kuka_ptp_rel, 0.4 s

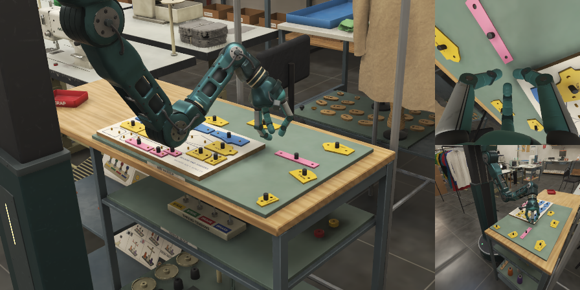R joints -4 24 101 -38 -92 -130, 558 -45 74, 17 -6 -98, -53 84 -14, 24, tips 0 -20 152, 18 10 153, -17 10 153. Torso joints 635. Base. Camera -480 -1097 725, 56 71 -42, 77 -64 -5

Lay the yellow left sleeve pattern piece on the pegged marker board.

PTP_REL {A1 7.09, A2 15.66, A3 -30.19, A4 -5.43, A5 8.24, A6 21.84}
GRIP(23.0)
